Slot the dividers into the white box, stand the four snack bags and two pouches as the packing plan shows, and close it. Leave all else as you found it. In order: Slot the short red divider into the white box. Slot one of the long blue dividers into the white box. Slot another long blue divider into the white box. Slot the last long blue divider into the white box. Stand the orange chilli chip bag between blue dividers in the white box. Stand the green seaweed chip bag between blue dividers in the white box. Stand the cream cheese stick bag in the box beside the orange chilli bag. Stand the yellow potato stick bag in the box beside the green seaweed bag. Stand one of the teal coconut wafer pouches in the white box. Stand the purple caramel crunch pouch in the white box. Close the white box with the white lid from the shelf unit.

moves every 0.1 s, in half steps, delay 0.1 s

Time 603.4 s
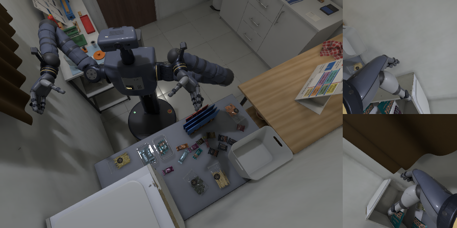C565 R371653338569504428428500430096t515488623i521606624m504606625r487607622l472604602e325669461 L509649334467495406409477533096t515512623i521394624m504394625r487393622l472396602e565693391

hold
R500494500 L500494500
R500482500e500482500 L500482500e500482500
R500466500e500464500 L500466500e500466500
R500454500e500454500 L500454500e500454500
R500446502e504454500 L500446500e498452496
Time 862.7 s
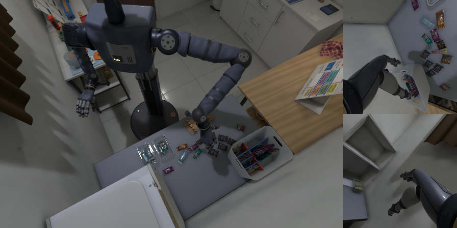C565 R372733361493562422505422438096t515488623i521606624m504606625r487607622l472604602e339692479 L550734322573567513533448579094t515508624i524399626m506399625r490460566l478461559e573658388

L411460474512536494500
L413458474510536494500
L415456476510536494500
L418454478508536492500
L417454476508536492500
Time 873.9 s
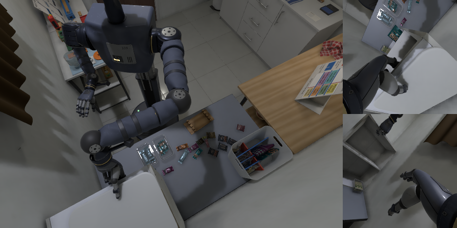C565 R372733361493562422504422438096t515488623i521606624m504606625r487607622l472604602e339692479 L449671253521538410508407463051t515487624i524420625m506420625r490460566l478461559e503640327

L495504532
L493502536t500496500
L491500536t501495500
L491500536t501493500
L491500536
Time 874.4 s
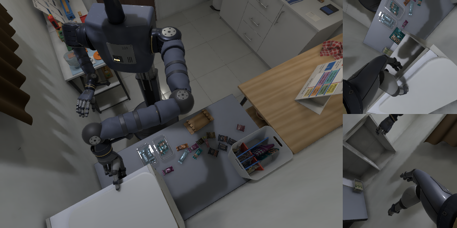C565 R372733361493562422505422438096t515488623i521606624m504606625r487607622l472604602e339692479 L447672262521537410508407464055t515490624i524420625m506420625r490460566l478461559e506641327

L493500532t500494500
L496500524t499500500e506490502
L498500514t499502500e506494502
L498498506
Lt500502500
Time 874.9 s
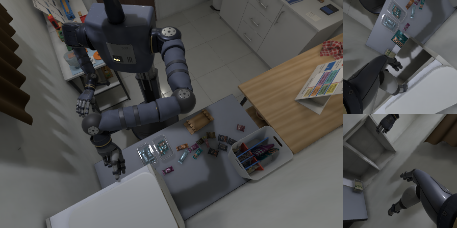C565 R372733361493562422505422438096t515488623i521606624m504606625r487607622l472604602e339692479 L446672269521537410508407464050t515485624i524420625m506420625r490460566l478461559e507640328

hold
hold
L502490494
L504480486
L507480470
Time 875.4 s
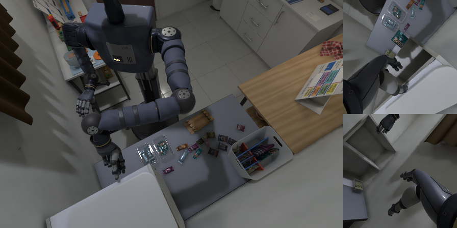C565 R372733361493562422505422438096t515488623i521606624m504606625r487607622l472604602e339692479 L446671268521538410509407463051t515486624i524420625m506420625r490460566l478461559e506639328

L509486456
L513492446
L513498444
L511504458
L505508474
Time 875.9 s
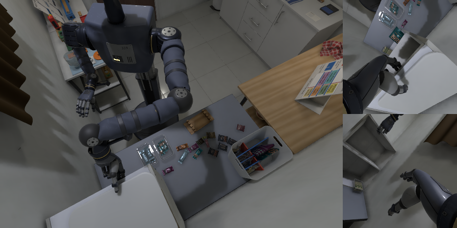C565 R372733360493562422505422438096t515488623i521606624m504606625r487607622l472604602e339692479 L449669255521538410509407463051t515486624i524420625m506420625r490460566l478461559e503639327

L504512490
L502514498
L502516500
L502516498
L502514498r500499501
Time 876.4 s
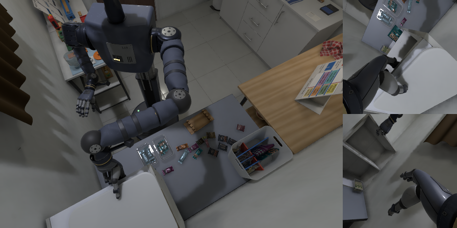C565 R372733361493562422504422438096t515488623i521606624m504606625r487607622l472604602e339692479 L449672253521538410509407463053t515488624i524420625m506420625r490460565l478461559e503641327

L502510496
L502508496t500495500
L502508496502500500500
Lt500493500
Lt500492500
Lt500491500
L502506500t500490500
L500506506t500489500r499500501
